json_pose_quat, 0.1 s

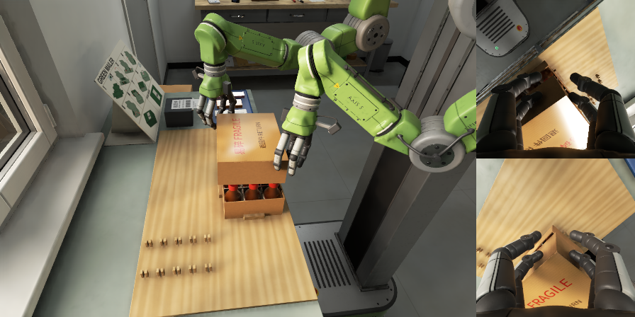R 508 -108 977, 0 -1 -100, -74 -68 1, 44, tips 19 -30 147, 18 30 147, -18 31 146, -18 -30 147. L 337 120 975, 17 21 -96, 58 77 27, 44, tips 18 30 146, 18 -30 147, -18 -30 147, -18 30 146. Base. Camera 538 655 1454, -10 -76 -64, -99 12 1
{"right": {"position": [0.508, -0.108, 0.977], "rotation": [0.006, 0.916, -0.402, 0.002], "gripper": 0.044, "thumb": [0.019, -0.030, 0.147], "index": [0.018, 0.030, 0.147], "middle": [-0.018, 0.031, 0.146], "ring": [-0.018, -0.030, 0.147]}, "left": {"position": [0.337, 0.120, 0.975], "rotation": [0.049, 0.317, 0.938, 0.128], "gripper": 0.044, "thumb": [0.018, 0.030, 0.146], "index": [0.018, -0.030, 0.147], "middle": [-0.018, -0.030, 0.147], "ring": [-0.018, 0.030, 0.146]}, "base": [0.000, 0.000, 0.000]}

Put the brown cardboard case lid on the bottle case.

{"right": {"position": [0.507, -0.091, 0.958], "rotation": [0.002, 0.921, -0.388, 0.000], "middle": [-0.018, 0.025, 0.145], "ring": [-0.018, -0.028, 0.147]}, "left": {"position": [0.330, 0.128, 0.955], "rotation": [0.044, 0.304, 0.943, 0.132], "middle": [-0.018, -0.029, 0.147], "ring": [-0.018, 0.024, 0.145]}}
